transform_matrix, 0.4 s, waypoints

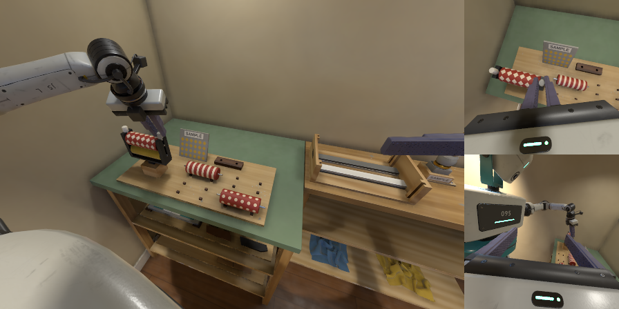R 354 -68 370, -44 90 -7, 89 44 8, 128. L 435 511 214, 38 27 -88, 57 -82 0, 16. Camera 143 46 509, 67 42 -62, 53 -85 0
right matrix: -0.103 0.893 -0.438 0.354 0.027 0.442 0.897 -0.068 0.994 0.081 -0.070 0.370; gripper: 0.128
left matrix: 0.723 0.574 0.384 0.435 0.506 -0.819 0.270 0.511 0.470 0.000 -0.883 0.214; gripper: 0.016

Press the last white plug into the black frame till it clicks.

right matrix: -0.104 0.893 -0.437 0.354 0.027 0.442 0.897 -0.068 0.994 0.081 -0.070 0.370
left matrix: 0.728 0.568 0.384 0.435 0.503 -0.823 0.264 0.511 0.466 0.002 -0.885 0.196; gripper: 0.000
